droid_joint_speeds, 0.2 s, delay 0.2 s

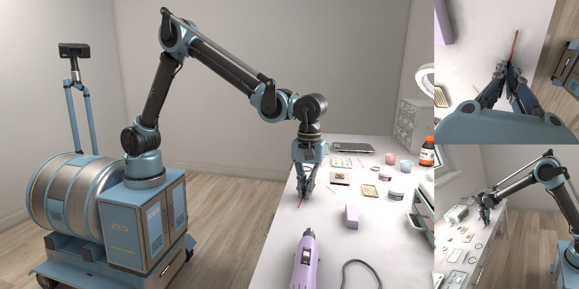R joints 14 33 121 0 89 -95, 990 -177 25, 0 0 -100, -99 15 0, 7. Camera 1032 -963 390, -37 89 -27, 93 37 -4

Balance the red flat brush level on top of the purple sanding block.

[0.11, 0.29, -0.46, 0.00, 0.01, -0.32, 0.96]
